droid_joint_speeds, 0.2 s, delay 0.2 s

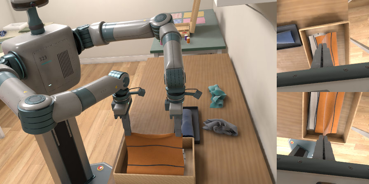R joints 90 14 -98 108 87 -82 65, 504 27 185, 0 0 -100, 50 -87 0, 3. L joints 98 23 -114 81 101 -71 84, 693 135 183, 0 0 -100, 50 -87 0, 3. Torso joints 785. Base. Camera 1180 -570 895, -60 62 -50, 76 63 -13

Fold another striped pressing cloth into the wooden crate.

[-0.11, -0.13, -0.06, -0.06, -0.12, 0.05, 0.10, 1.00, -0.03, 0.10, -0.13, 0.12, -0.06, 0.15, 0.02, 0.96, 0.002, 0.000, 0.000, 0.00]
